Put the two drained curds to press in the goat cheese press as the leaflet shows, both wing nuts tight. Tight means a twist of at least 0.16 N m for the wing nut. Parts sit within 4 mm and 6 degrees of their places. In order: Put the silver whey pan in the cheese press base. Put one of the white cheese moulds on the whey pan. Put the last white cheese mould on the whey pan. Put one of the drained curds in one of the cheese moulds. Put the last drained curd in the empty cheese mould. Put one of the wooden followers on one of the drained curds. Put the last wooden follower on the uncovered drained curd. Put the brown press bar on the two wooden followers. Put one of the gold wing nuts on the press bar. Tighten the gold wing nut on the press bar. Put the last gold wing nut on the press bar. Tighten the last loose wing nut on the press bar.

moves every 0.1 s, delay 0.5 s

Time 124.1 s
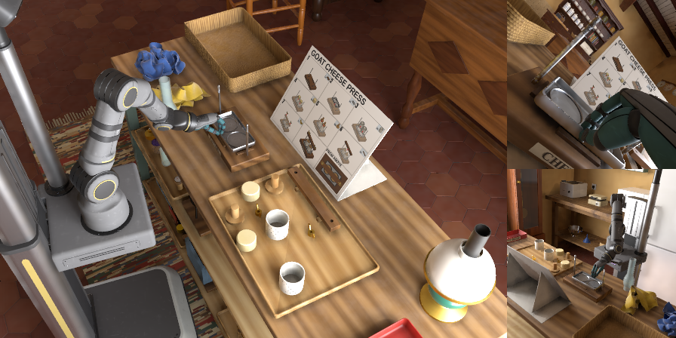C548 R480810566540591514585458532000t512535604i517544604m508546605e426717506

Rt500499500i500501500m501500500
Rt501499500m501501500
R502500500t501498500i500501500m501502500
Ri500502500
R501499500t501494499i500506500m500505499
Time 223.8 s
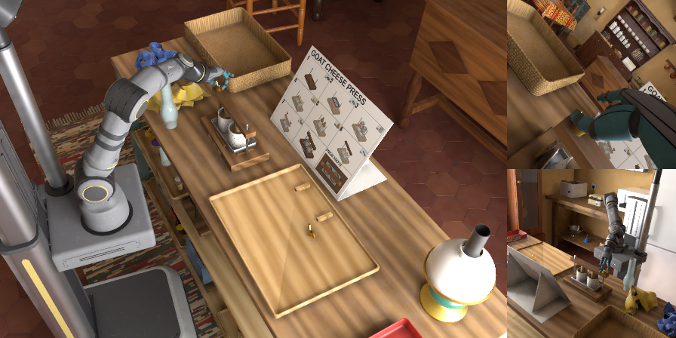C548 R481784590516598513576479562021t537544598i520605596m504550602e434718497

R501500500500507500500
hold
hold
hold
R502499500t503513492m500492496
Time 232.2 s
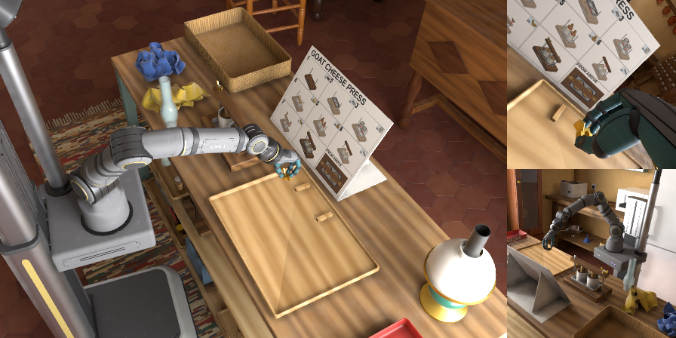C548 R531789504501600500593500537011t513526604i518549605m503551606e440723464

R470490553500497501500
R474497548t501510497i499494498
R479502538t501512496
R488504524i499493498
Rt502513496
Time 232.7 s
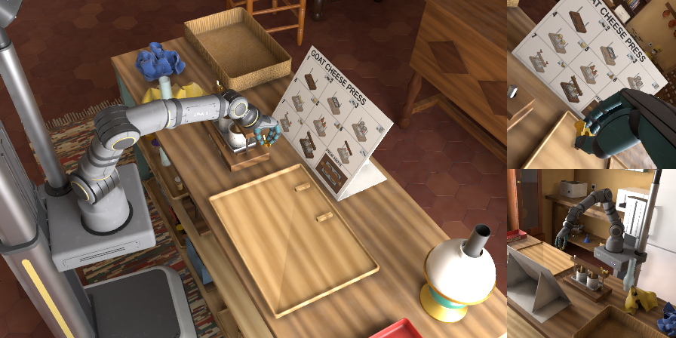C548 R517778527501600500590499543011t513526604i518549605m503551606e432716472

hold
hold
hold
hold
R503501502
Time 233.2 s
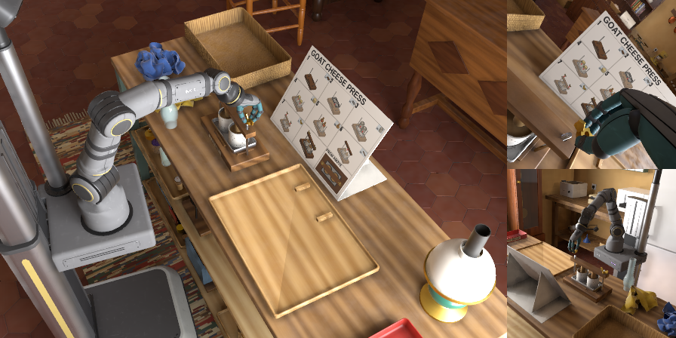C548 R505776545500600500589500545011t513526604i518549605m503551606e428714480

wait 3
R502502502
R502504503
R501506503
R502507503
R502508502
R502508502t500512496m500494497
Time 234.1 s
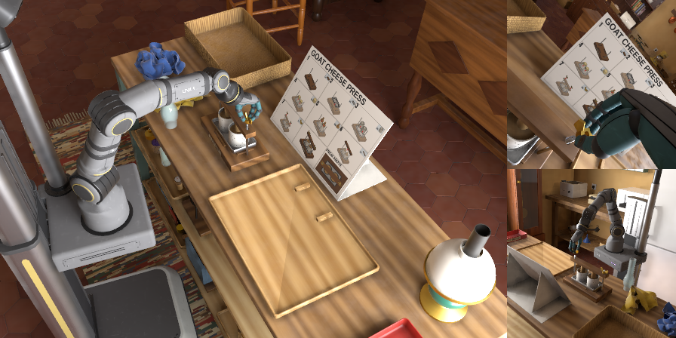C548 R505776546500600500589500545011t513526604i518549605m503551605e429714480

R502508501
R502508501
R502508501
R502508501
R503508502
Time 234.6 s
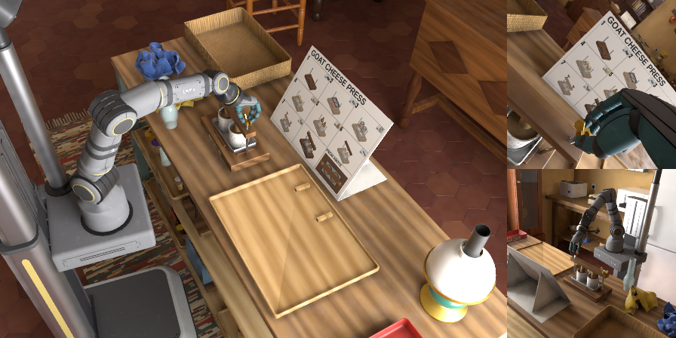C548 R504779547500600500589500545011t513526604i518549605m503551605e429714481

R503508501
R502507501
hold
hold
R503502501
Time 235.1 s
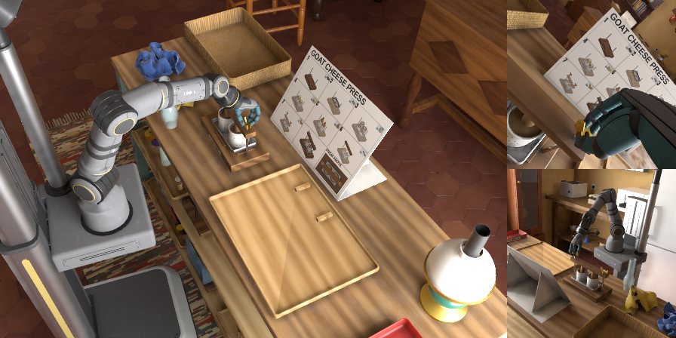C548 R504781547500600500589500545011t513526604i518549605m503551605e430714481

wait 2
Rt500507498i500497499m501497499
R503501501t500501500i500501500m500500501
Rt500499500m500501500
R502501501t500499500i500502500m500502500
R502501501t500498500i500502500m500503500
R502499501t500498500i500503500m500503500
R504492501501499498500t500492500i500510500m500509500
R506485501502499495500t500489500i500514500m500512500
R513483500504499492500t500492500
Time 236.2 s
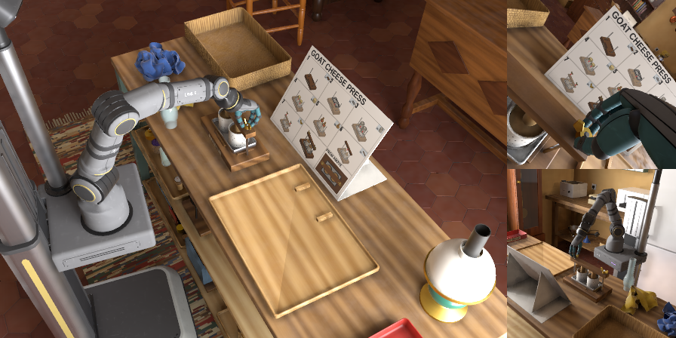C548 R504783547500600500589500545015t513524605i518550605m503551605e430715481

R518486500505500491500i500506500
R517493500504500493500
hold
hold
hold
hold
